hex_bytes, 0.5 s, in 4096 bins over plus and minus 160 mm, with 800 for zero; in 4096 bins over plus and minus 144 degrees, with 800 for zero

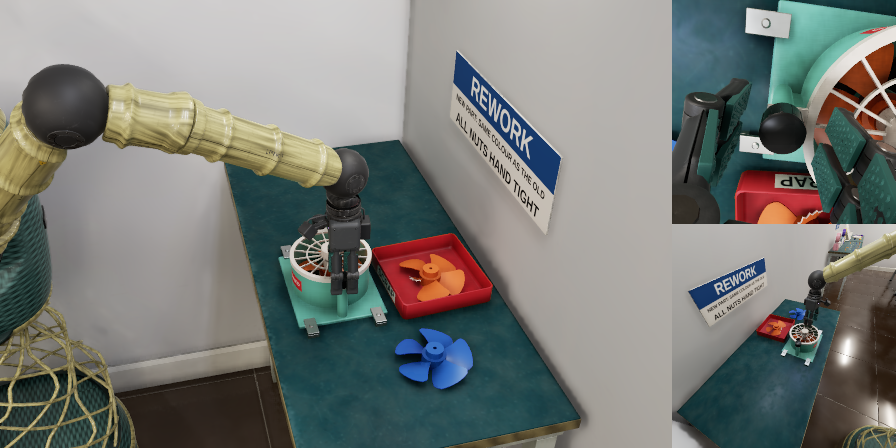R 13 916 1121, 0 100 0, -8 0 100, 58. Camera 1025, 0 58 82, 100 0 0

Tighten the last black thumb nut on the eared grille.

8177FE6538078017FF763
